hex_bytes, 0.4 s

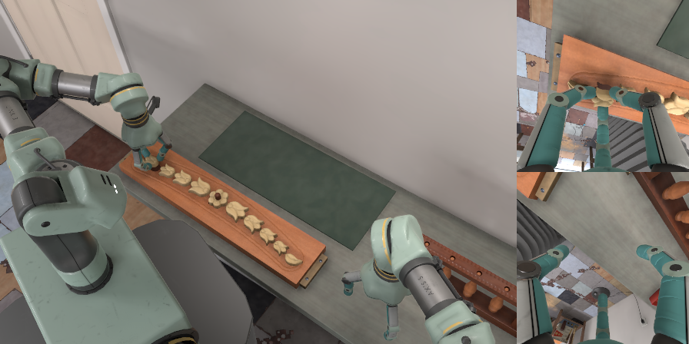R 163 1006 408, 0 100 0, 92 0 -40, 109, tips 0 -62 146, 54 31 147, -54 31 147. L -346 1076 831, 0 100 0, 98 0 20, 24, tips 0 20 146, 17 -10 146, -18 -10 147. Base. Camera 1134, -6 81 58, 100 7 0

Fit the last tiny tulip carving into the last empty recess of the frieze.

8008008008008008003AF8008008008008008008008008008047FD823800800800EFF800800800800800800800800800800800800
